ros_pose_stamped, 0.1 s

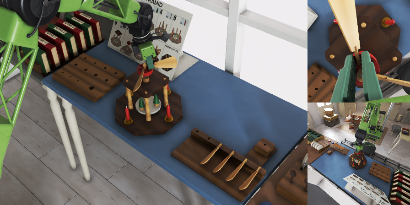R 914 -3 981, 14 -7 -99, -59 -80 -2, 12. Base. Camera -18 -807 1950, 55 48 -68, 61 -79 -6
pose: {position: {x: 0.9136, y: -0.0031, z: 0.9811}, orientation: {x: 0.947, y: -0.312, z: 0.077, w: 0.012}}
gripper: {position: 0.0120}
base: {forward: 0.0000, left: 0.0000, turn_left: 0.000}

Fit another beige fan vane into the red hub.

pose: {position: {x: 0.9122, y: -0.0025, z: 0.9906}, orientation: {x: 0.947, y: -0.312, z: 0.076, w: 0.013}}
base: {forward: 0.0000, left: 0.0001, turn_left: 0.000}
